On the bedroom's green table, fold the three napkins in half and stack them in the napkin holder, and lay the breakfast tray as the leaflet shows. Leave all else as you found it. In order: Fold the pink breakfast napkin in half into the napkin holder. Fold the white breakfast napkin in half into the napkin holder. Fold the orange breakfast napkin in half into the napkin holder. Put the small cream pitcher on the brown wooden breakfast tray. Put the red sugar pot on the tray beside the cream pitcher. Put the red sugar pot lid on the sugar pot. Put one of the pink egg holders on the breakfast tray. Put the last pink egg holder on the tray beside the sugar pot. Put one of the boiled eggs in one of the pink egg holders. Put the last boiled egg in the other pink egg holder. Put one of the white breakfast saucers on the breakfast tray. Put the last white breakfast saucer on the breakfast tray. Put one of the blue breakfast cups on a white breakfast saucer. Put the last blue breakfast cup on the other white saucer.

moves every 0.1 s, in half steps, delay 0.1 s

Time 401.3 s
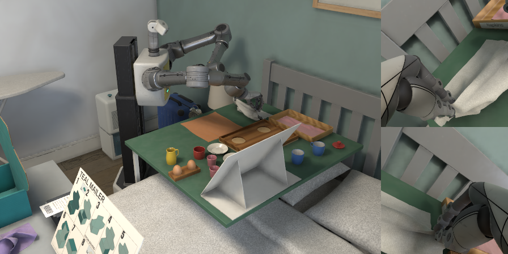C528 R592728730528595512588470536000t518547633i525557635m507559635r489552631e505650654 L569730772508600502404508472000t517456636i525445636m506445637r489448632e553648845

R476526488t501509497 L481520493t502481494
R476524490499500504500t501509497 L482518491499500504500t502481494e502510484
R476524488t501509497e497504497 L482518491499502504500t502481494
R480520491498502501500t501509497e499504498 L484516492t502481494
R483516493498502501500t501509496e499508496 L487514495499500502500t502481493
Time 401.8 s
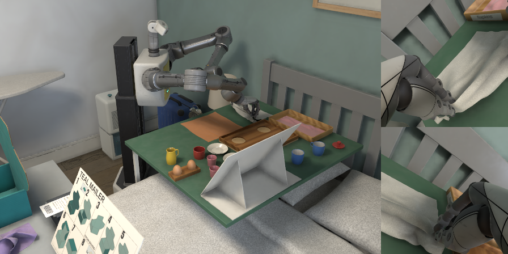C528 R586735726526596511589472536000t518547633i525557635m507559635r489552631e503653651 L565735769505600502404505473000t517456636i525444636m506445637r489448632e554651841

R486512496t501509496 L490510497499500502500t502481493
R490506497499500502500t500509496 L492504498t502481494
Rt501509497 Lt502481494
R498500501t501509497 L498500501t502481494
Rt501509497 Lt502481494
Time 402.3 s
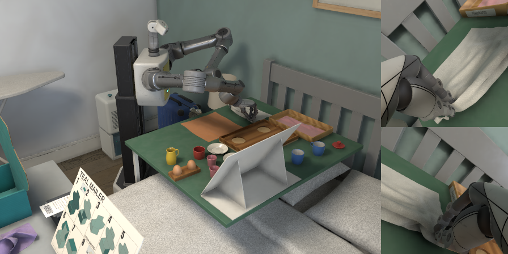C528 R584737725525596510590474536000t518547633i525557635m507559635r489552631e502654650 L563737768504600502404504473000t517456636i525445636m506446637r489448632e554652840

Rt501509497 Lt502481494
Rt501509497 Lt502481494
Rt501509496 Lt502481494
Rt501509496 Lt502481494
Rt500509496 Lt502481494
Rt501509497 Lt502481494
Rt501509497 Lt502481493
Rt501509497 Lt502481493
Rt501509497 Lt502481494
Rt501509496 Lt502481494
Rt501509496 Lt502481494
Rt501509497 Lt502481494
Rt501509497 Lt502481494
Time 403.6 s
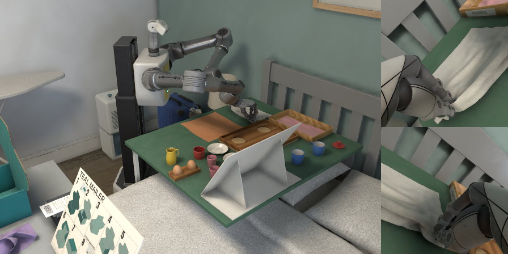C528 R584738725525596510590474536000t518547633i525557635m507559635r489552631e502654650 L563738768504600502404504473000t517456636i525444636m506445637r489448632e554653840

Rt501509497 Lt502481494
Rt501509496 Lt502481494
Rt501509496 Lt502481494
Rt501509497 Lt502481494
Rt501509497 Lt502481494
Rt501509497 Lt502481493
Rt501509496 Lt502481493
Rt501509496 Lt502481494
Rt501509497 Lt502481494
Rt501509497 Lt502481494
Rt501509497 Lt502481494
Rt501509496 Lt502481494
Rt501509496 Lt502481494
Rt501509497 Lt502481494
Rt501509497 Lt502481494
Rt501509497 Lt502481494
Rt501509496 Lt502481494
Rt501509496 Lt502481493
Rt501509497 Lt502481493
Rt501509497 Lt502481494
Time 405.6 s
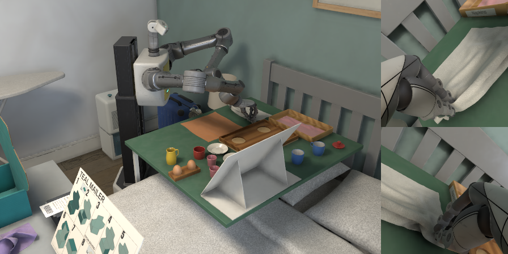C528 R584738725525596510590474536000t518547633i525557635m507559635r489552631e502654650 L563738768504600502404504473000t517457636i525445636m506446637r489448632e554653840

Rt501509497 Lt502481494
Rt501509496 Lt502481494
Rt501509496 Lt502481494
Rt501509497 Lt502481494
Rt501509497 Lt502481494
Rt501509497 Lt502481494
Rt501509496 Lt502481494
Rt501509496 Lt502481494
Rt501509497 Lt502481494
Rt501509497 Lt502481493
Rt501509497 Lt502481493
Rt501509496 Lt502481494
Rt501509496 Lt502481494
Rt501509497 Lt502481494
Rt501509497 Lt502481494
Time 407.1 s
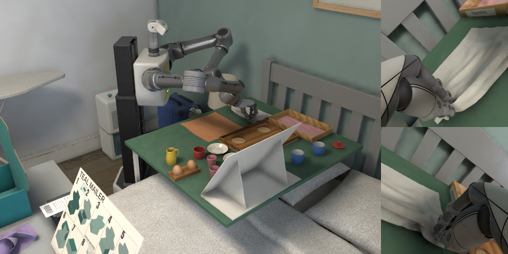C528 R584738725525596510590474536000t518547633i525557635m507559635r489552631e502654650 L563738768504600502404504473000t517456636i525445636m506445637r489448632e554653840

Rt501509497 Lt502481494
Rt501509496 Lt502481494
Rt501509496 Lt502481494
Rt501509497 Lt502481494
Rt501509497 Lt502481494
Rt501509497 Lt502481494
Rt501509496 Lt502481493
Rt501509496 Lt502481493
Rt500508497r500501500 Lt502483494i498510496m500506497
Rt499501499i499499499m500500499r500506501 Lt501491497i499503499m500500498r500495500
Rt498493501i500505500m500504500r500509500 Lt500502498i499494500m500492499r500492500
Rt498490501i500508500m500506500r500508500 Lt499506498i500490500m500489499r500487501
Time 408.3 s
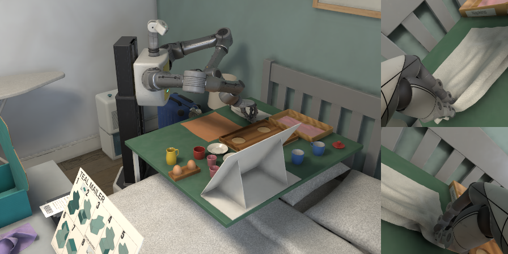C528 R584738725525596510590474536000t518547633i525557635m507559635r489556631e502654650 L563738768504600502404504473000t517457636i525445636m506445636r489446631e554653840

Rt498491502r500508500 Lt499508499i500490499r500491500
Rt499495501 Lm500496500
Lt500502500i500498500
hold
Rt500497500i500502500m500502500r500503500 Lt500502500i500498500m500497500r500497500
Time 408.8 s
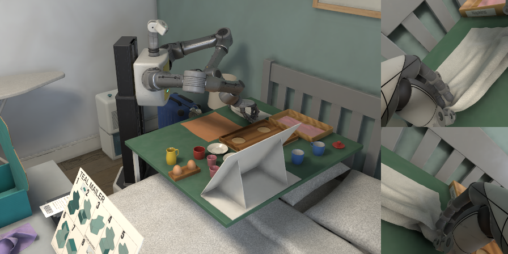C528 R584738725525596510590474536012t516537634i525565635m507565635r489565631e502654650 L563738768504600502404504473013t516464634i525435636m506435635r489435631e554653840

Rt499495500i500505500m500505500r500505500 Lt499504500i500496500m500495500r500495500
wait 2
Lt500501500r500499500
hold
Rt500497500i500502500m500502500r500503500 Lt500503500i500497500m500498500r500497500
Rt499496500i500504500m500504500r500504500 Lt499504500i500496500m500496500r500496500
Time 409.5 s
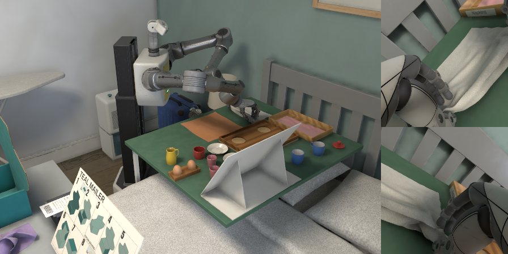C528 R584738725525596510590474536023t515531634i525570635m507570635r489571631e502654650 L563738768504600502404504473023t515469634i525430636m506430635r489429631e554653840

hold
hold
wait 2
R498492501t500498500i500502500m500502500r500502500 L498492501t500502500i500498500m500498500r500498500
R496482501t499497500i500503500m500503500r500503500 L498482501t499503500i500497500m500497500r500497500
R494474500 L498474501
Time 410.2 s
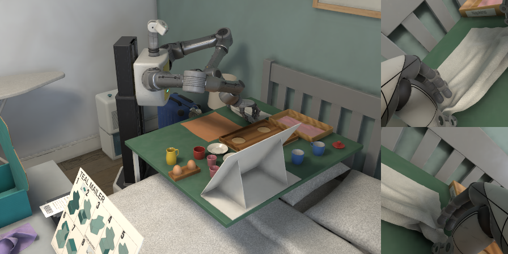C528 R584737724525596510590474536031t515527634i525575635m507575635r489575632e502653650 L563737768504600502404504473031t515473634i525426636m506425635r488425632e554652840

R494470500 L498472501
R496472501 L498472501
R496472501 L499472504
R502478507499498502500t500498499i500502500m500502500r500502500 L502478507t500502500i500498500m500498500r500498500
R517488521497496505500t499494499i500506500m500506500r500506500 L508488517499498502500t499506500i500494500m500495500r500494500
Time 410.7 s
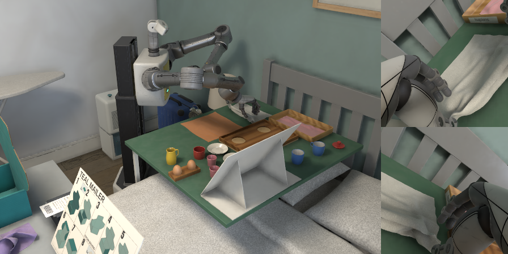C528 R583730724524596510590474536035t514525634i525577635m507577635r489577632e499648650 L563730768504600501404504473035t514475634i525424636m506423635r488423632e552647842

R530496535496494509500t500498500i500502500m500502500r500502500 L512498524497496503500t500502500i500498500m500499500r500498500
R533500540496492509500t499496500i500503500m500503500r500503500 L516502527497494503500t499504500i500497500m500497500r500497500
R531500539496492507500m500502500r500502500 L516500527499494504500t500501500m500499500r500499500
R530498537496492507500t499494500i500506500m500506500r500506500 L512500524499496502500t499505500i500495500m500495500r500495500
R532498537496494507500t499492500i500508500m500508500r500508500 L512500524499496502500t499507500i500493500m500493500r500493500
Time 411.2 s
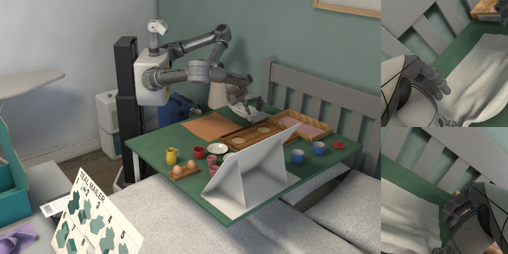C528 R591729733516598507589482542046t514520634i525582635m507582635r488583632e511644661 L567729774500600500405501469045t514480634i525419636m506419635r488418632e552648849

R533498540498494508500t499491500i500509500m500509500r500509500 L514500524499496502500t498509500i500491500m500490500r500491500
R531500539498492508500t499494500e542512538 L516500525499494504500r500493500e496498524
R532500537496492507500 L514500524497494503500
R527502532496494507500 L513502522
R518512519496496507500 L510512515500498500500
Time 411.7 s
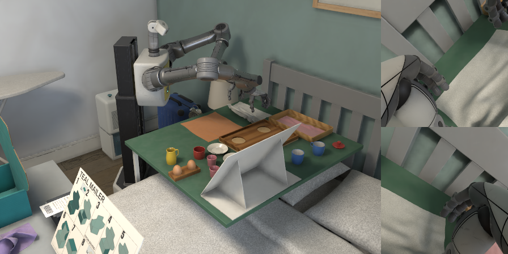C528 R600730742508600504587491549065t512510634i525591635m507592635r488592632e521647670 L571730780498600499406498465064t512489634i525409636m506408635r488408632e552648856

R510520509496496507500 L506520508
R507522506496496507500 L505522505
R504522507496496507500 L505522505
R506520508494498507500 L505520505
R504516507496498507500 L503516505
